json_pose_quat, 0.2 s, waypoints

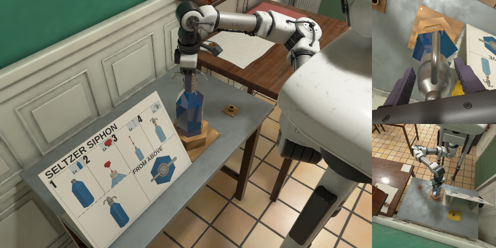R 641 7 1034, 0 -1 -100, -67 74 -1, 63. Base. Camera 72 531 1632, 52 -46 -72, -67 -74 -1
{"arm": {"position": [0.641, 0.007, 1.034], "rotation": [0.001, 0.361, -0.932, 0.004], "gripper": 0.063}, "base": [0.000, 0.000, 0.000]}

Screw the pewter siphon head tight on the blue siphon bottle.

{"arm": {"rotation": [0.001, 0.360, -0.933, 0.003], "gripper": 0.023}}
